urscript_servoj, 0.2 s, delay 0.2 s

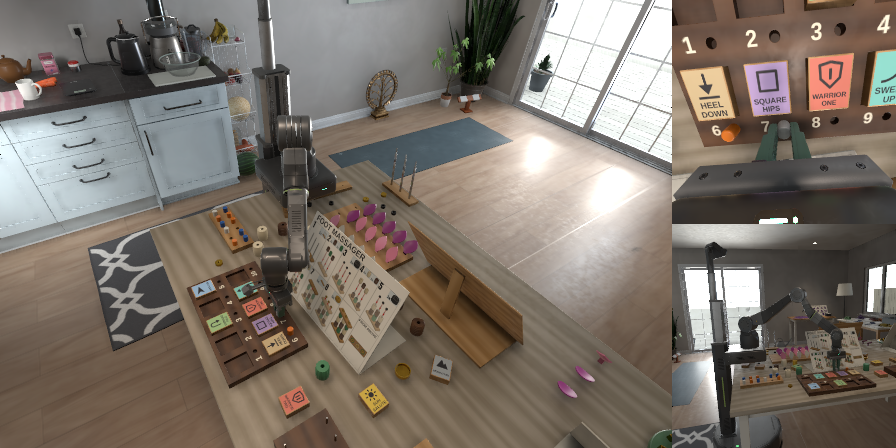R joints 28 70 58 0 53 62, 597 -362 46, 0 0 -100, -100 0 0, 18. Torso joints 532. Base. Camera 1301 -629 1042, -63 42 -65, 53 84 3
servoj([0.4908, 1.2150, 1.0069, -0.0047, 0.9175, 1.0856])
rq_move(214)
set_torso([0.532])
set_base([0.000, 0.000, 0.0000])

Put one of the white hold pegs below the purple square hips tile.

servoj([0.4904, 1.2320, 0.9998, -0.0049, 0.9071, 1.0863])
rq_move(255)
set_base([0.000, 0.000, -0.0001])
